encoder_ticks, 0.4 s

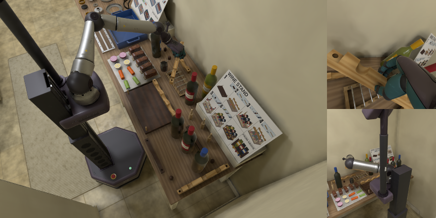R joints -57 77 -70 78 44 40 44, 671 111 207, 4 -6 -100, 72 -69 7, 19, tips 14 29 125, 25 63 126, 6 64 125, -10 43 56, -22 41 51. Torso joints 871. Base. Camera 165 -731 1255, 20 44 -87, 89 -45 -2
1403,2925,1250,2937,2545,2506,2545,19,14,29,125,25,63,126,6,64,125,-10,43,56,-22,41,51,871,0,0,2048

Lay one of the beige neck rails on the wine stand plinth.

1358,2941,1174,2972,2495,2702,2730,4,16,49,119,23,52,123,6,57,122,-10,44,56,-21,41,51,871,0,0,2048
